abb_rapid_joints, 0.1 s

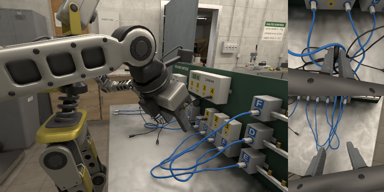R joints 105 114 -94 129 -83 66 -10, 341 -395 285, 54 25 -81, 42 -91 0, 45. L joints 21 38 -45 121 -164 69 40, 459 126 109, 66 -21 -72, -30 -95 1, 11. Torso joints 470. Base. Camera 197 -696 445, 20 94 -29, 98 -21 1
T_ROB_R: MoveAbsJ [105.0,113.7,-94.0,128.9,-82.5,65.6,-9.9], vmax, fine, tool0;
T_ROB_R: g_MoveTo 45.4;
T_ROB_L: MoveAbsJ [21.0,38.2,-45.3,121.2,-164.0,69.2,40.0], vmax, fine, tool0;
T_ROB_L: g_MoveTo 11.3;
Set_torso [470.5];
Set_base [0.0,0.0,0.0];

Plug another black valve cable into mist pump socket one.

T_ROB_R: MoveAbsJ [105.0,113.7,-94.0,128.9,-82.4,65.5,-10.1], vmax, fine, tool0;
T_ROB_L: MoveAbsJ [35.8,34.8,-57.2,110.9,-163.9,72.3,52.7], vmax, fine, tool0;
T_ROB_L: g_MoveTo 0.3;
